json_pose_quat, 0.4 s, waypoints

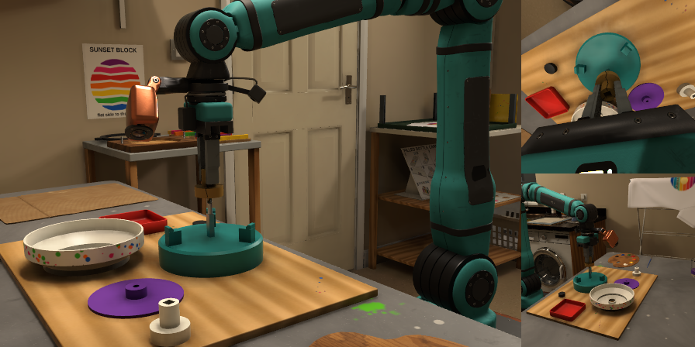R 532 -297 158, 0 0 -100, 54 84 0, 23. Camera 1222 253 316, -83 -54 -18, -54 84 -2
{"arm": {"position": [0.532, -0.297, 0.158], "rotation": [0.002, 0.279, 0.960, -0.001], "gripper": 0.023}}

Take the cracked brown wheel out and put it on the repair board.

{"arm": {"position": [0.571, -0.256, 0.216], "gripper": 0.018}}
